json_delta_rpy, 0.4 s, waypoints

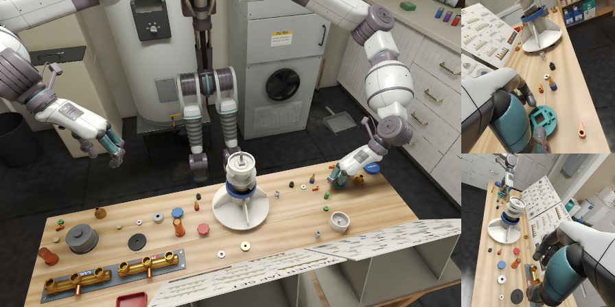R 527 -354 334, 0 1 -100, 53 85 1, 49, tips 21 23 153, 34 93 155, 9 93 155. L 540 392 31, -13 -5 -99, -36 93 0, 27, tips 24 -25 134, 25 -90 136, 9 -55 81. Camera 1079 -138 835, -68 15 -72, 23 97 -2

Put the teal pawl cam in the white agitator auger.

{"right": {"position": {"x": 0.3, "y": 1.1, "z": 0.0}, "rotation": {"roll": 0.0, "pitch": 0.0, "yaw": 0.1}, "grip": 0.42, "thumb": {"thumb_x": -0.3, "thumb_y": -0.5, "thumb_z": 0.0}, "index": {"index_x": 0.0, "index_y": -0.1, "index_z": 0.0}, "middle": {"middle_x": 0.0, "middle_y": 0.3, "middle_z": 0.1}}, "left": {"position": {"x": -0.2, "y": -1.4, "z": 17.7}, "rotation": {"roll": -0.5, "pitch": 0.0, "yaw": -0.5}, "grip": 0.10, "thumb": {"thumb_x": 0.2, "thumb_y": -5.9, "thumb_z": -2.0}, "index": {"index_x": 1.1, "index_y": 7.0, "index_z": -2.0}, "middle": {"middle_x": 0.0, "middle_y": -1.3, "middle_z": -2.3}}}
